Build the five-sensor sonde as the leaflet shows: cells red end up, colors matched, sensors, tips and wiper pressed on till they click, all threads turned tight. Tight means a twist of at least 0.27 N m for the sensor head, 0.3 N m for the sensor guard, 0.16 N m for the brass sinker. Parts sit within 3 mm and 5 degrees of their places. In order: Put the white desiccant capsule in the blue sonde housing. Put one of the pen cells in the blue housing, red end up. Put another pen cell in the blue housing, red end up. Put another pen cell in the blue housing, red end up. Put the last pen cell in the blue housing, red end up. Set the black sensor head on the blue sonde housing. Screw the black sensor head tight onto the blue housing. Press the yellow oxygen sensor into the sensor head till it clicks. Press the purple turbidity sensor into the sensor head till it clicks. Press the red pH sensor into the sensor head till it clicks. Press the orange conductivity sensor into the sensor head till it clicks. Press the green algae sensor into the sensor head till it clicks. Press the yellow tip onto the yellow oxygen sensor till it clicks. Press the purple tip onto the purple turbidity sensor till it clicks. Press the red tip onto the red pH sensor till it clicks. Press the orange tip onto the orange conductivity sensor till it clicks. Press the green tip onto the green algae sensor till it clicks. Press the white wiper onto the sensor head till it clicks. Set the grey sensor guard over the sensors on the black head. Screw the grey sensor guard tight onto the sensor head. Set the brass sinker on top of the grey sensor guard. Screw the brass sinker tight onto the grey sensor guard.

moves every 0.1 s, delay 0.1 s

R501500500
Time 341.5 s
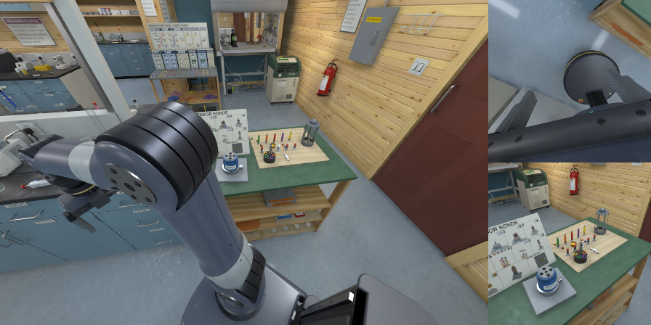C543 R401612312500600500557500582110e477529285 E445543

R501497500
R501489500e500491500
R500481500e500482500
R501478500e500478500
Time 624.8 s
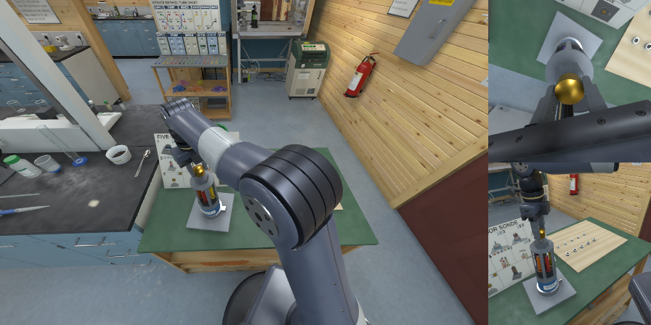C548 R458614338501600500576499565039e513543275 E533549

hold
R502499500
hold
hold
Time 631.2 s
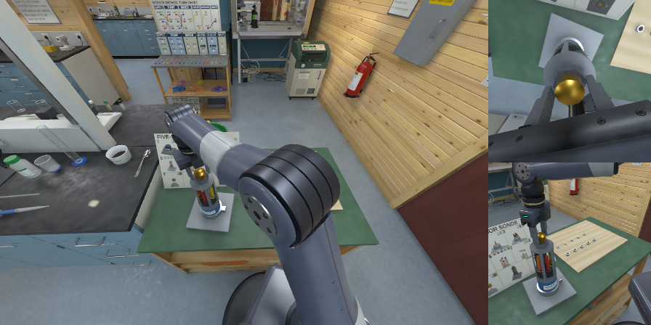C548 R458618339500600500580500560050e513543276 E533549

R501499499500449500500
R501499500500449500500
R500499500500449500500
R501500499500449500500
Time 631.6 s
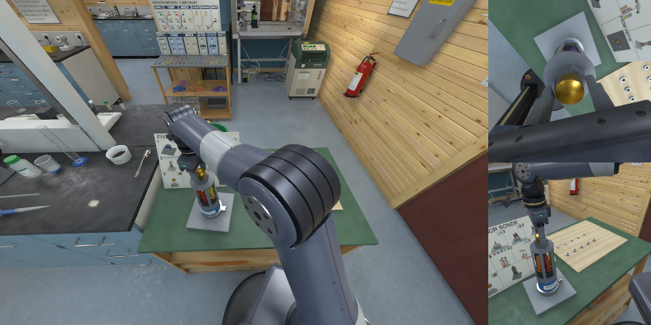C548 R458618339500600500515500599050e513543276 E533549

R501500499500448500500
R501499499500449500500
R501499500500449500500
R501499499500449499500
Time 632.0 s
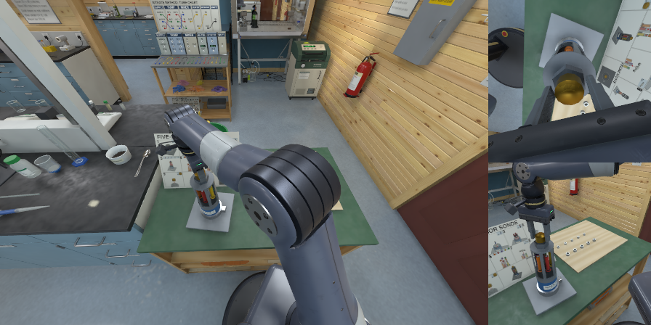C548 R458618339500600500441500580050e513543276 E533549

R501499499500449499500
R500500499499449500500
R501500500499450500500
R501499500500453500500
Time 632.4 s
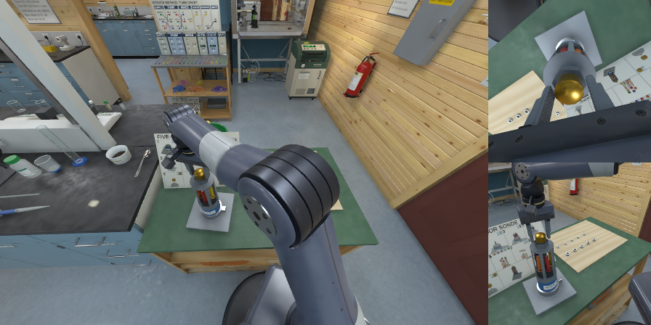C548 R458618339500600500401500515050e512543276 E533549

R501499499500471500500
R501500499500490500500
R501500499
hold
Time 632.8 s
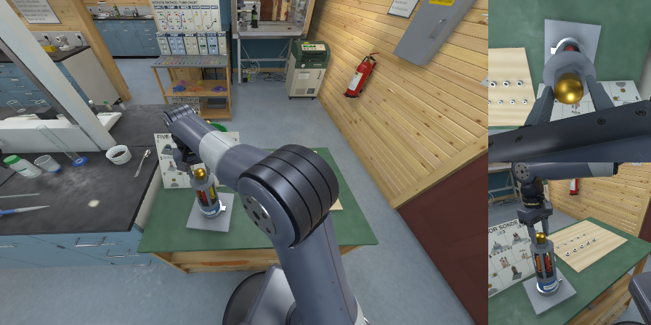C548 R458618339501600500405501470050e512543276 E533549

R501499499500500500460
R501499499500500500460
R501499499500500500460
R500499499500500501460
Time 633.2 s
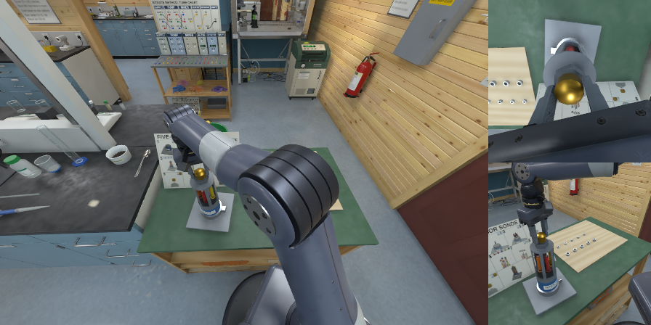C548 R458618339501600500405501470040e512543276 E533549

R500499499500504501500
R501499499500522500500
R501499499500541500500
R501499499501550500500
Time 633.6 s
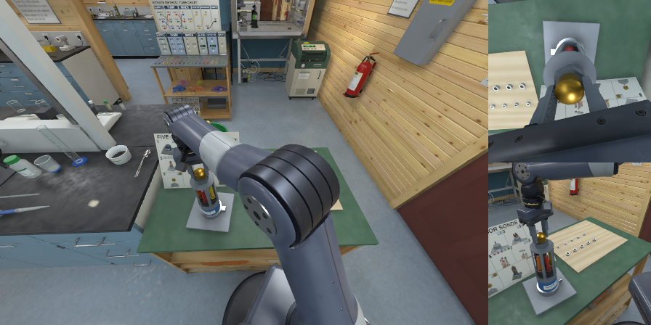C548 R458618339500600500401500484040e513543276 E533549

R500499499501551500500
R500499499501551500500
R500499499500551500500
R500499499500551500500
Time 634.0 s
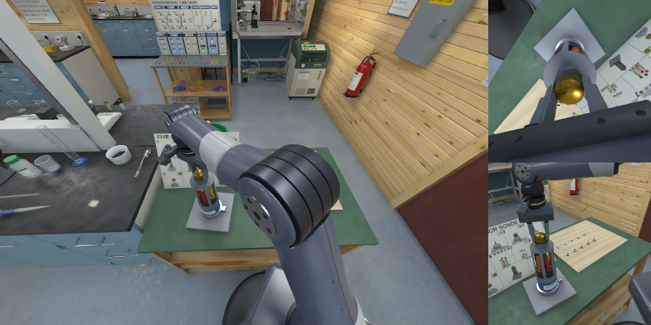C548 R458618339500600500418500557040e512543276 E533549

R500499499501551500500
R500499500501552500500
R500499500501551501500
R500499500501551501500
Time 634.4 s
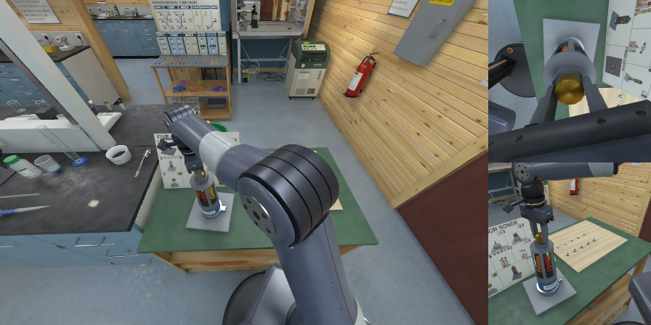C548 R458618339501600500482501598040e512543276 E533549

R500499500501552500500
R500499500501552500500
R500499500501551500500
R500499500502552500500
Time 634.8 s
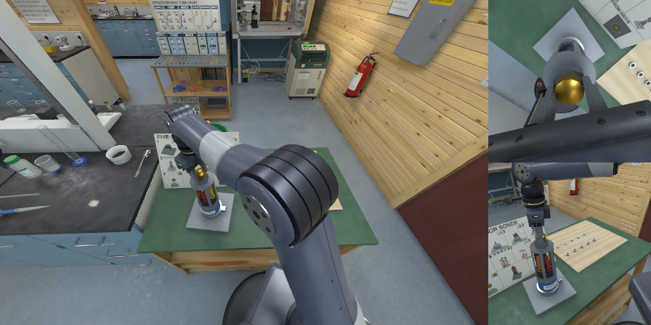C548 R458618339500600499556501583040e512543276 E533549

R500499500502550500500
R500499500501551500500
R500499500501552500500
R500499500501552500500
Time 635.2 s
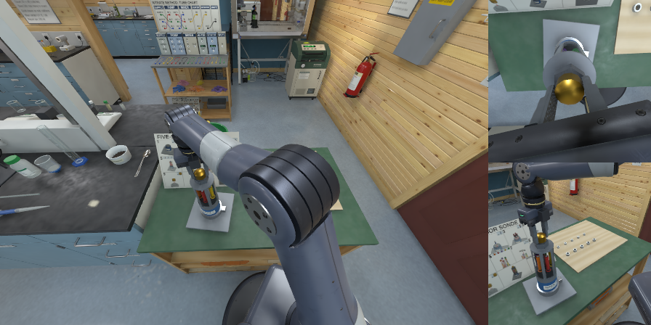C548 R458618339500600499598500519040e513543276 E533549

R501499500501551499500
R501499500501551499500
R501499500501551500500
R501499500501551500500
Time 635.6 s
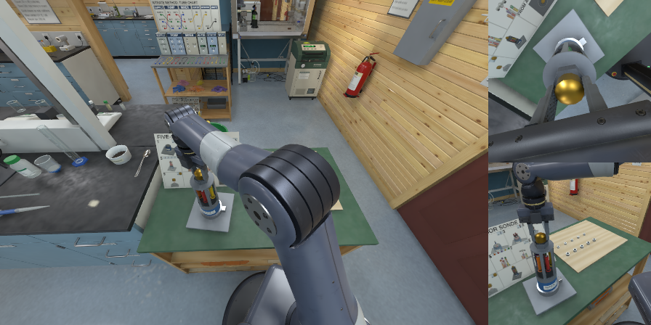C548 R458618339500600500583500444040e513543276 E533549

R501499500501552500500
R501499500501552500500
R501499500501551500500
R501499500501550500500
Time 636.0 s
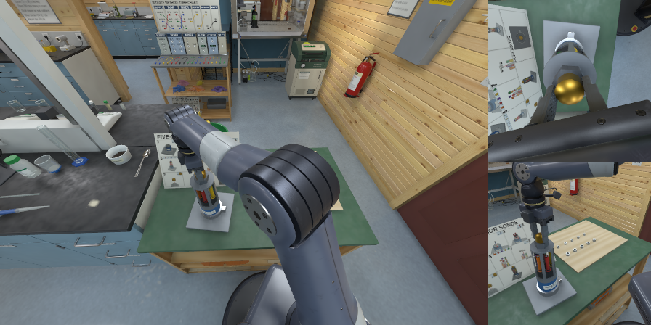C548 R458618339500600500519500402040e513543276 E533549

R501499500501548500500
R501499500501530500500
R501499500501511500500
hold
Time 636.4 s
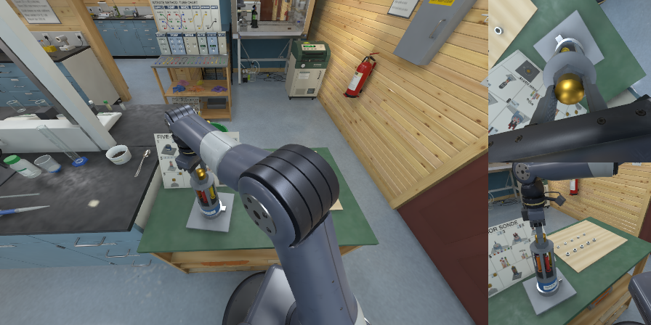C548 R458618339500600499457499410040e513543276 E533549

hold
R501499500501499500511
hold
hold
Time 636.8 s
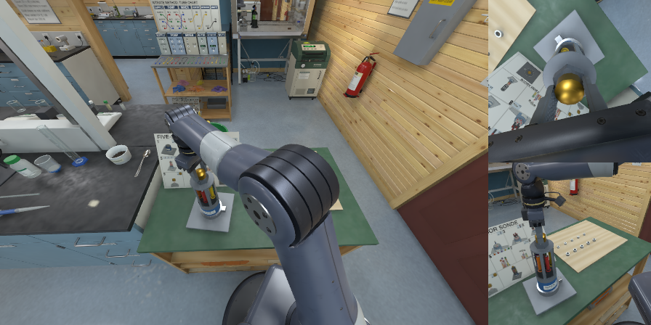C548 R458618339500600499455499410040e513543276 E533549

hold
R500500499500497500500
R500500499500479500500
R501500499500459500500
